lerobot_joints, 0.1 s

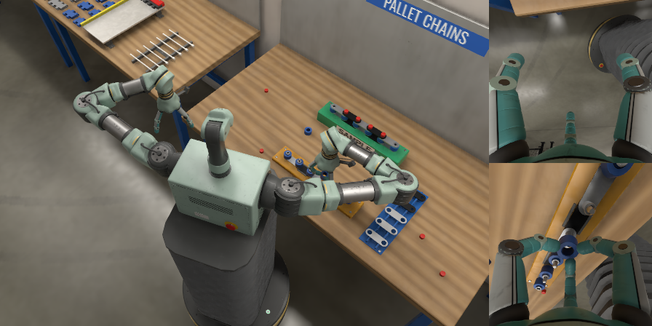R joints 77 66 -84 136 -133 109 59, 338 -288 903, 0 0 -100, -91 41 0, 27, tips 0 -25 132, 16 10 132, -17 10 132. L joints 105 78 -93 132 -120 119 -76, 331 361 1009, 0 0 -100, 0 -100 0, 142, tips 0 82 147, 71 -41 147, -71 -41 147. Torso joints 358. Base. Camera -574 -346 2294, 51 23 -83, 35 -94 -4
{"right_j1.pos": 77.5, "right_j2.pos": 66.2, "right_j3.pos": -84.5, "right_j4.pos": 136.2, "right_j5.pos": -132.5, "right_j6.pos": 108.5, "right_j7.pos": 59.3, "right_grip.pos": 19, "right_thumb_x.pos": 0.0, "right_thumb_y.pos": -25.4, "right_thumb_z.pos": 132.5, "right_index_x.pos": 16.1, "right_index_y.pos": 10.0, "right_index_z.pos": 131.9, "right_middle_x.pos": -17.4, "right_middle_y.pos": 9.8, "right_middle_z.pos": 131.8, "left_j1.pos": 105.1, "left_j2.pos": 77.7, "left_j3.pos": -92.9, "left_j4.pos": 131.6, "left_j5.pos": -120.2, "left_j6.pos": 119.2, "left_j7.pos": -76.1, "left_grip.pos": 100, "left_thumb_x.pos": 0.0, "left_thumb_y.pos": 82.0, "left_thumb_z.pos": 146.6, "left_index_x.pos": 71.1, "left_index_y.pos": -41.0, "left_index_z.pos": 146.5, "left_middle_x.pos": -71.1, "left_middle_y.pos": -41.0, "left_middle_z.pos": 146.5, "t1.pos": 358.3, "forward.pos": 0.0, "left.pos": 0.0, "turn_left.pos": 0.0}

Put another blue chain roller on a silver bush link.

{"right_j1.pos": 76.4, "right_j2.pos": 66.8, "right_j3.pos": -84.3, "right_j4.pos": 136.5, "right_j5.pos": -132.8, "right_j6.pos": 107.0, "right_j7.pos": 59.9, "right_grip.pos": 8, "right_thumb_x.pos": 0.0, "right_thumb_y.pos": -10.4, "right_thumb_z.pos": 123.8, "right_index_x.pos": -3.3, "right_index_y.pos": -1.2, "right_index_z.pos": 116.2, "right_middle_x.pos": 1.6, "right_middle_y.pos": -1.1, "right_middle_z.pos": 116.8, "left_j1.pos": 105.1, "left_j2.pos": 77.7, "left_j3.pos": -92.9, "left_j4.pos": 131.6, "left_j5.pos": -120.2, "left_j6.pos": 119.3, "left_j7.pos": -76.1, "left_grip.pos": 100, "left_thumb_x.pos": 0.0, "left_thumb_y.pos": 82.0, "left_thumb_z.pos": 146.6, "left_index_x.pos": 71.1, "left_index_y.pos": -41.0, "left_index_z.pos": 146.5, "left_middle_x.pos": -71.1, "left_middle_y.pos": -41.0, "left_middle_z.pos": 146.5, "t1.pos": 358.3, "forward.pos": 0.0, "left.pos": -0.1, "turn_left.pos": 0.0}
